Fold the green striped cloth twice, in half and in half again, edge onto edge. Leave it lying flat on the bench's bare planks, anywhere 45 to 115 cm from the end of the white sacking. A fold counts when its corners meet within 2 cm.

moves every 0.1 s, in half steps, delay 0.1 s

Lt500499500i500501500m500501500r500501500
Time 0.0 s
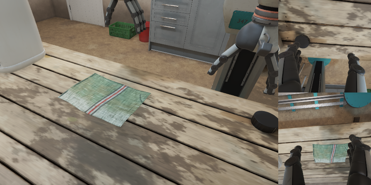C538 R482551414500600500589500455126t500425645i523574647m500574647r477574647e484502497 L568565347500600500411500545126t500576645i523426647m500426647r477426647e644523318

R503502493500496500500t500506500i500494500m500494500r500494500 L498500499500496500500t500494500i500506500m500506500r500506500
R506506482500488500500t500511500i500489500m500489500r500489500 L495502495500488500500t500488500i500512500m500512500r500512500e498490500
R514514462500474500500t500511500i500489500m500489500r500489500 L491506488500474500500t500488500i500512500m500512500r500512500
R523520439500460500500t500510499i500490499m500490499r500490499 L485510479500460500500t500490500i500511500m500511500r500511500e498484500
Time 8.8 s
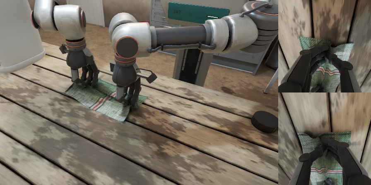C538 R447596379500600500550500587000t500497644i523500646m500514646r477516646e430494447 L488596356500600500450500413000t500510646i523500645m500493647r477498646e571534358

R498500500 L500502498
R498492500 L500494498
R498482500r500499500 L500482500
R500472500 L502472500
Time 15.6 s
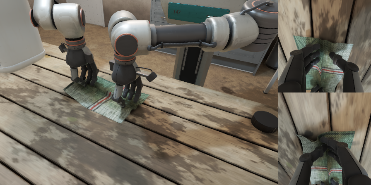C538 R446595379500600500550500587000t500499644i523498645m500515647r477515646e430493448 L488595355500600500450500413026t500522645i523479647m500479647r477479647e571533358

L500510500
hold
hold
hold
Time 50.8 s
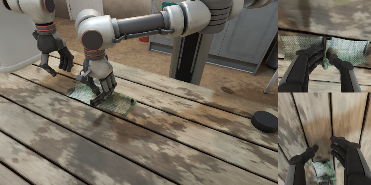C538 R420588391500600500549500587032t500474645i523524647m500524646r477524647e421485461 L465596364500600500408500539002t500511645i523491646m500491647r477490646e546530377

Lt500494499i500504500m500502499r500504500
Lt500499499i500504500r500505500
Li500504500r500505500
Li500505500r500505500
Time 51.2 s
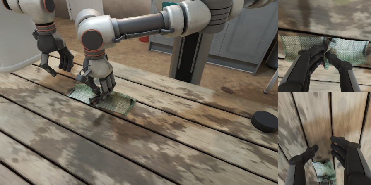C538 R420588391500600500549500587032t500474645i523524647m500524646r477524647e421485461 L465596364500600500408500539002t500510646i523495646m500490647r477494647e546530377

Lt500498499i500499500r500501500
Lt500494498i500501499m500504499r500501499
Lt500491497i500502498m500505498r500502498
Li500502499
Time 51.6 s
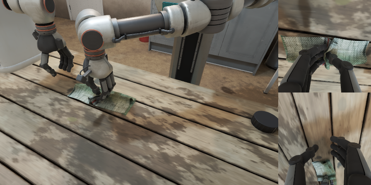C538 R420588391500600500549500587032t500474645i523524647m500524646r477524647e421485461 L465596364500600500408500539001t500510645i523497646m500491647r477496647e546530377

hold
hold
L500498500
L500488500
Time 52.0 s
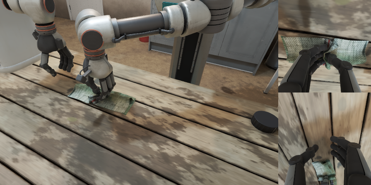C538 R420588391500600500549500587032t500474645i523524647m500524646r477524647e421485461 L465596364500600500408500539001t500508645i523498646m500490647r477498645e546530377

L500476500
L500468500
L500472500
L500486500
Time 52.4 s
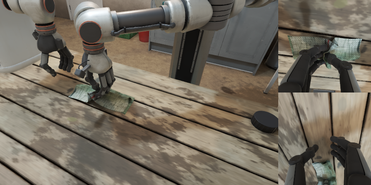C538 R420588391500600500549500587032t500474645i523524647m500524646r477524647e421485461 L465590364500600500408500539001t500508645i523498645m500489648r477498645e547527376

hold
hold
L500488500
L500474500
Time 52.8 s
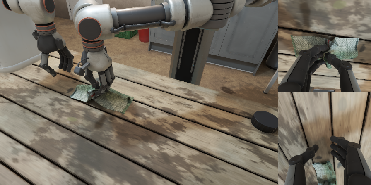C538 R420588391500600500549500587032t500474645i523524647m500524646r477524647e421485461 L465589364500600500408500539001t500507645i523498645m500489648r477498645e547526376

L500456500
L500442500
L500434500
L500434500
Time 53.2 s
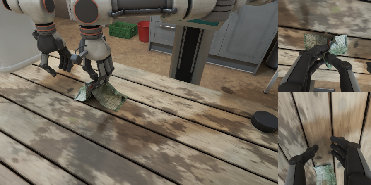C538 R420588391500600500549500587032t500474645i523524647m500524646r477524647e421485461 L465579364500600500408500539001t500507645i523498645m500489648r477498645e547521375

L500438500
L500446500
L500460500
L500476500
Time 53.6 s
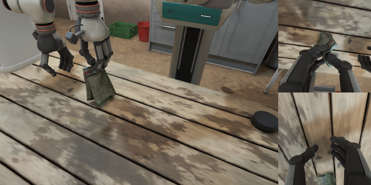C538 R420588391500600500549500587032t500474645i523524647m500524646r477524647e421485461 L465566364500600500408500539001t500507645i523498645m500489648r477498645e547514376

L500490500
hold
hold
hold
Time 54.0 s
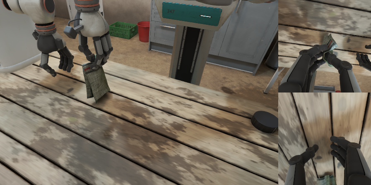C538 R420588391500600500549500587032t500474645i523524647m500524646r477524647e421485461 L465564364500600500408500539001t500507645i523498645m500489648r477498645e547512376

L505506497
L511514495
L522524491501500506500
L531528485505500511500
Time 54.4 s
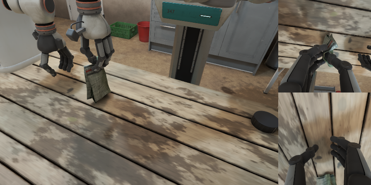C538 R420588391500600500549500587032t500474645i523524647m500524646r477524647e421485461 L466566363500600500408500539001t500507645i523498645m500489648r477498645e548513374

L535530484507500515500
L535532484510500518500
L534534486511500520500
L534536486511500520500
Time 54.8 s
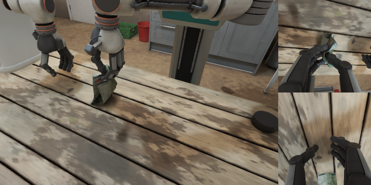C538 R420588391500600500549500587032t500474645i523524647m500524646r477524647e421485461 L474573360487599505409486539001t500507645i523498645m500489648r477498645e562519361

L532536487509500521500
L532534487509500521500
L534534486511500520500
L533536484511500520500
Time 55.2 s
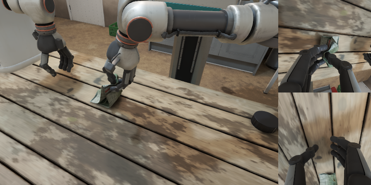C538 R420588391500600500549500587032t500474645i523524647m500524646r477524647e421485461 L480580357472595512412470537001t500507645i523498645m500489648r477498645e578528352

L531536485509500521500
L532534487509500521500
L536532486509500521500
L537530483509500521500
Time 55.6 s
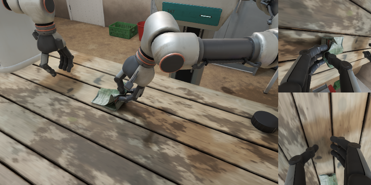C538 R420588391500600500549500587032t500474645i523524647m500524646r477524647e421485461 L487588354458589518418454534000t500507645i523498645m500489648r477498645e593539348

L535524484508500517500
L530520487507500513500
L521514491
L513508495
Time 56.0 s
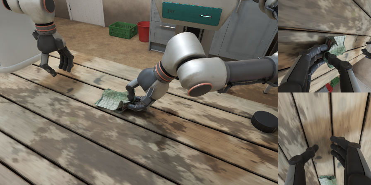C538 R420588391500600500549500587032t500474645i523524647m500524646r477524647e421485461 L494593351448582522424443532000t500507645i523498645m500489648r477498645e606547348

hold
L502502500
hold
hold
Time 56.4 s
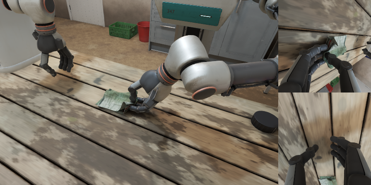C538 R420588391500600500549500587032t500474645i523524647m500524646r477524647e421485461 L496593351448582522424443532000t500507645i523498645m500489648r477498645e608548348

Lt500495498
Lt500504499i500492501m500499499r500492501
L500498500t500520501i500481502m500484500r500481502
Lt500527501i500468502m500479500r500468502
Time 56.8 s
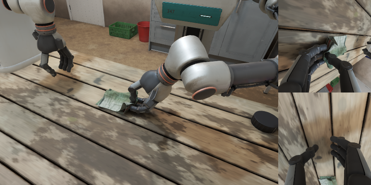C538 R420588391500600500549500587032t500474645i523524647m500524646r477524647e421485461 L496593351448582522424443532002t500509644i523495646m500489647r477495646e608548348

Lt500529501i500474501m500481500r500474501
Lt500520499i500480499m500483499r500480499
Li500488499m500487499r500488499
Li500489499m500488499r500489499
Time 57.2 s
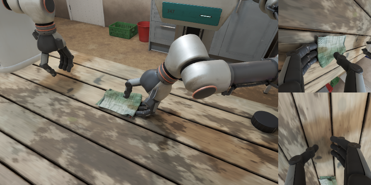C538 R420588391500600500549500587032t500474645i523524647m500524646r477524647e421485461 L495593351447582522424443532049t500536646i523469647m500469647r477469646e608548348

Li500490500m500489500r500490500
L501508498500500500500t500501500i500490500m500490500r500491500
L501508498m500490500r500491500
Li500491501r500491501
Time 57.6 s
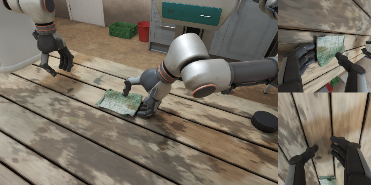C538 R420588391500600500549500587032t500474645i523524647m500524646r477524647e421485461 L495592351447582522424443532058t500539645i523464646m500464646r477464646e608548348

L503508497m500491501
L507506496500500498500i500492501m500491501
L511506495499500496500i500492501
L515504493499500494500r500493501
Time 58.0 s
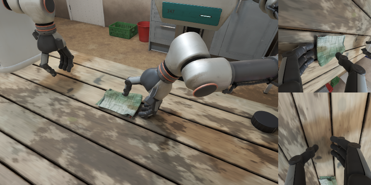C538 R420588391500600500549500587032t500474645i523524647m500524646r477524647e421485461 L496592351448583522424444532061t500540645i523461646m500461646r477461646e609547348

L519498492496500491500
L521488491494500485500m500495501r500495501
L521474491494500481500i500497500m500498501r500498500
L519448492491500478500i500504500m500505500r500504500
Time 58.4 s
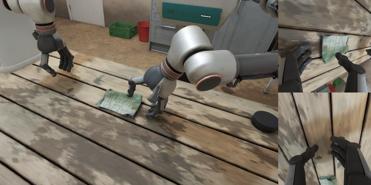C538 R420588391500600500549500587032t500474645i523524647m500524646r477524647e421485461 L500590349455587519419451534067t500540645i523456647m500455647r477456647e609544347

L517426494487500472500i500506500m500507500r500506500
L509410496487500468500r500505500
L502406500487500468500i500504500
L497426503490502476500
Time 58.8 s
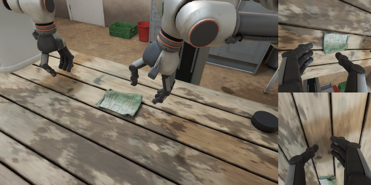C538 R420588391500600500549500587032t500474645i523524647m500524646r477524647e421485461 L503573347474596511411472537061t500540645i523460647m500461647r477461647e603529345

L495454503494500485500
L496478501496500493500
hold
hold
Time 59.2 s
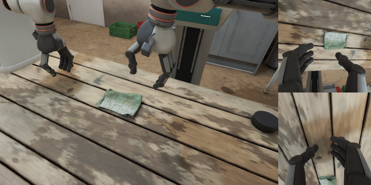C538 R420588391500600500549500587032t500474645i523524647m500524646r477524647e421485461 L503564348484598507409483538061t500540645i523462647m500461647r477461647e595519346

hold
L495504503500508500500t500497500i500503500m500503500r500503500
L485506507498520499500t500492500i500509500m500508500r500509500
L473510515496536499500t500488500i500512500m500512500r500512500
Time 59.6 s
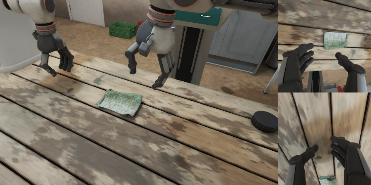C538 R420588391500600500549500587032t500474645i523524647m500524646r477524647e421485461 L502565348484599507411483542059t500539645i523463647m500462647r477462647e594519346

L461512519495550497500t500488500i500512500m500513500r500513500
L458514522493556497500t500498500i500501499m500501499r500501499
L458514522494556499500t500495499i500503499m500503499r500503499
L458516524494556499500t500498500i500503500m500503500r500504500
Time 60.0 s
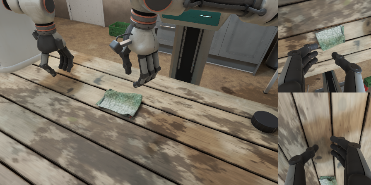C538 R420588391500600500549500587032t500474645i523524647m500524646r477524647e421485461 L494568352489599508433487573040t500529645i523473647m500472647r477473647e584519349

L458516524493556497500t500495500r500505500
L458516522493556497500t500496500i500504500m500505500r500505500
L458516522494556499500i500501500m500501500r500501500
L460518522494556499500t500494499i500503499m500503499r500503499
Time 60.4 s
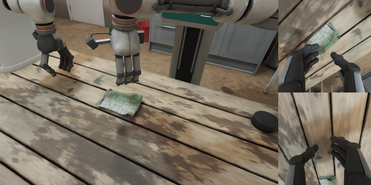C538 R420588391500600500549500587032t500474645i523524647m500524646r477524647e421485461 L485571357494600507469491595031t500525645i523477647m500476647r477477647e572519355

L462520521492554500500t500499500i500501500m500501500r500501500
L462524521492554500500t500496499i500503499m500503499r500503499
L464528521493556497500t500501500i500500501m500501500r500500501
L469534517493556497500
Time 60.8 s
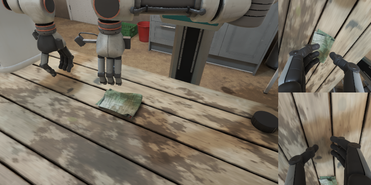C538 R420588391500600500549500587032t500474645i523524647m500524646r477524647e421485461 L476576362498600504510497599027t500522644i523478646m500478646r477479646e562520361

L475538514494554499500
L481542508496538499500t500501501
L487544507498522499500i500500499r500500499
L493540504498510500500
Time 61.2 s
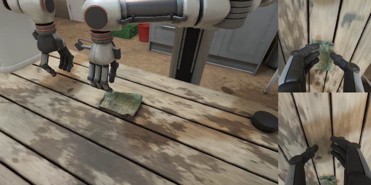C538 R420588391500600500549500587032t500474645i523524647m500524646r477524647e421485461 L471585364500600501543499590028t500524645i523478647m500478646r477478647e554523368

L498534500
L500528500
L498524500
L498520500
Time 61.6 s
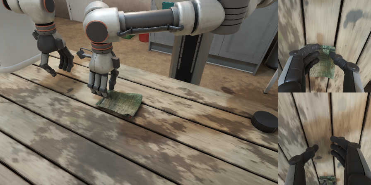C538 R420588391500600500549500587032t500474645i523524647m500524646r477524647e421485461 L471592365500600500545500589028t500524645i523478646m500478646r477478646e553527369

L500514500
L500508500
hold
hold
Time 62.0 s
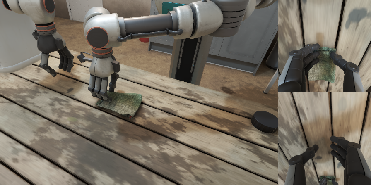C538 R420588391500600500549500587032t500474645i523524647m500524646r477524647e421485461 L470595365500600500545500589028t500524645i523478646m500478646r477478646e553529370

hold
Lt500494499i500504500m500504500r500504500
Lt500494499
Lm500504500
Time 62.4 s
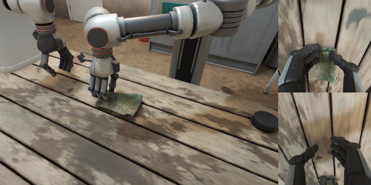C538 R420588391500600500549500587032t500474645i523524647m500524646r477524647e421485461 L470595365500600500545500589025t500522645i523479646m500480646r477479646e553529370

Lt500495500i500504500m500504500r500504500
Li500504500m500504500r500504500
Lt500496500i500504500m500504500r500504500
Lt500496500i500504500m500504500r500504500
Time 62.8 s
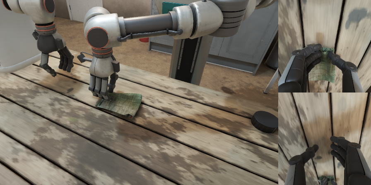C538 R420588391500600500549500587032t500474645i523524647m500524646r477524647e421485461 L470595365500600500545500589015t500517645i523484646m500484646r477484646e553529370

Lt500496500i500504500m500504500r500504500
Lt500496500i500504500m500504500r500504500
Lt500496500i500504500m500504500r500504500
Lt500496500i500504500m500505500r500504500
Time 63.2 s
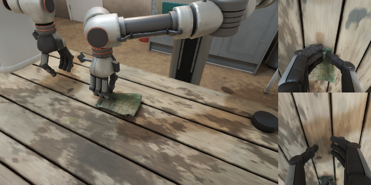C538 R420588391500600500549500587032t500474645i523524647m500524646r477524647e421485461 L470595365500600500545500589008t500513645i523488646m500488647r477488646e553529370

Lt500495500i500504500m500505500r500504500
Lt500495500i500504500m500506499r500504500
Lt500494499i500504500m500508498r500504500
Lt500499499i500504500m500504498r500504500
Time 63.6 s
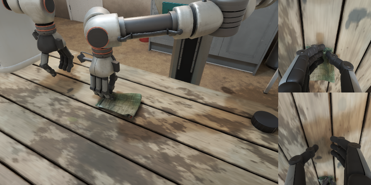C538 R420588391500600500549500587032t500474645i523524647m500524646r477524647e421485461 L470595365500600500545500589006t500512646i523492646m500488648r477493646e553529370

Li500504500r500505500
Li500505500r500505500
Li500505500m500503499r500505500
Lt500495499i500500499m500504499r500500499
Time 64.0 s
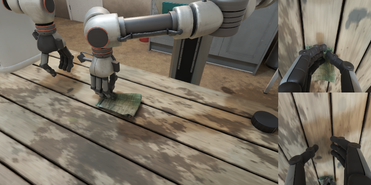C538 R420588391500600500549500587032t500474645i523524647m500524646r477524647e421485461 L470595365500600500545500589007t500513646i523497647m500489647r477497647e553529370

Lt500492497i500501499m500506498r500501499
Lt500490497r500501499
hold
hold
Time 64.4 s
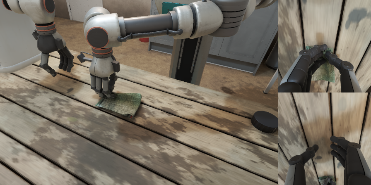C538 R420588391500600500549500587032t500474645i523524647m500524646r477524647e421485461 L470595365500600500545500589005t500510645i523498646m500488648r477499646e553529370

Li500501500m500506498
L500498500m500507498r500501500
L500494500
L500490500
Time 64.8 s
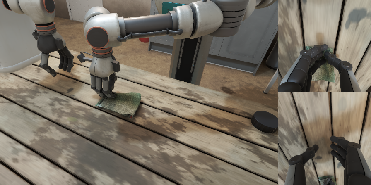C538 R420588391500600500549500587032t500474645i523524647m500524646r477524647e421485461 L470594365500600500545500589001t500507644i523499646m500489648r477499646e553529370

L498490500i500501499r500501499
L495492503
L493494504i500501500
L493498504
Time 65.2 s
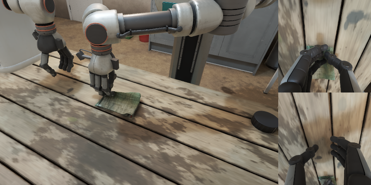C538 R420588391500600500549500587032t500474645i523524647m500524646r477524647e421485461 L470592365500600500545500589001t500507645i523500645m500489648r477500645e553528370

L492504502
L494508501
L498510500
L500508502
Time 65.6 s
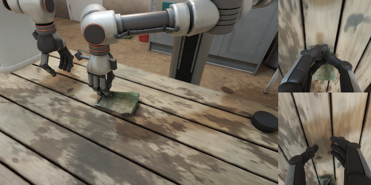C538 R420588391500600500549500587032t500474645i523524647m500524646r477524647e421485461 L468593365500600500545500589001t500507645i523500645m500489648r477501645e551528372

hold
hold
hold
L500494498
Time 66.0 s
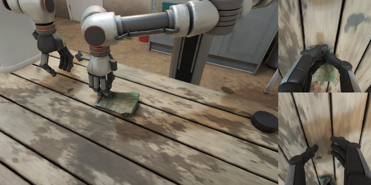C538 R420588391500600500549500587032t500474645i523524647m500524646r477524647e421485461 L468594366500600500545500589001t500507645i523500645m500489648r477501645e551529372

L500488498
L500486500
L499486502
L497488505
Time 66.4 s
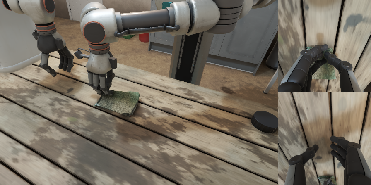C538 R420588391500600500549500587032t500474645i523524647m500524646r477524647e421485461 L468592365500600500545500589001t500507645i523500645m500489648r477501645e551528371

L497492505
L497496505
L497500503
hold
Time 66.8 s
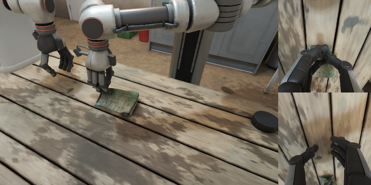C538 R420588391500600500549500587032t500474645i523524647m500524646r477524647e421485461 L468590366500600500545500589001t500507645i523500645m500489648r477501645e550527372

hold
hold
L500504500
L500510500
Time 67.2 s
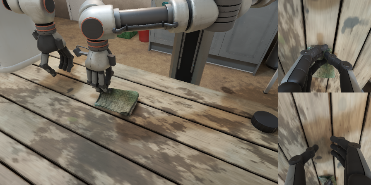C538 R420588391500600500549500587032t500474645i523524647m500524646r477524647e421485461 L467590366500600500545500589001t500507645i523500645m500489648r477501645e550527372

L500516500
L502518500
L502514500
L500508500
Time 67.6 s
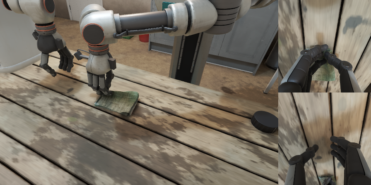C538 R420588391500600500549500587032t500474645i523524647m500524646r477524647e421485461 L468594366500600500545500589001t500507645i523500645m500489648r477501645e550528372

L500504500
hold
hold
hold
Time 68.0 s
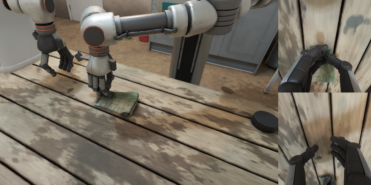C538 R420588391500600500549500587032t500474645i523524647m500524646r477524647e421485461 L468595366500600500545500589001t500507645i523500645m500489648r477501645e550529372

Lt500497498i500498500m500505498r500498501
Lt500505500i500489501m500498499r500489502
Lt500515500i500484501m500490499r500479502
Lt500518501i500479501m500487499r500483501
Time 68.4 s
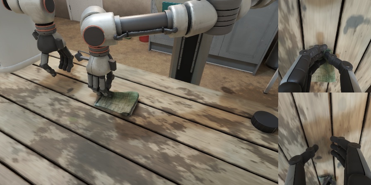C538 R420588391500600500549500587032t500474645i523524647m500524646r477524647e421485461 L468595366500600500545500589003t500509644i523496646m500489647r477496646e550529372

Li500483501r500484501
Lt500509500r500491500
Li500495500r500494500
hold
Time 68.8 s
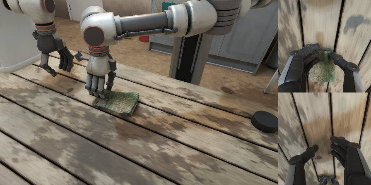C538 R420588391500600500549500587032t500474645i523524647m500524646r477524647e421485461 L468595366500600500545500589030t500525645i523477647m500477647r477478647e550529372

hold
hold
hold
hold
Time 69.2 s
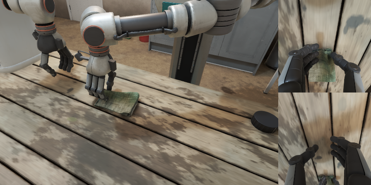C538 R420588391500600500549500587032t500474645i523524647m500524646r477524647e421485461 L468595366500600500545500589032t500526645i523476647m500476647r477476647e550529372

L500496500
L500490500
L500476500
L500460500
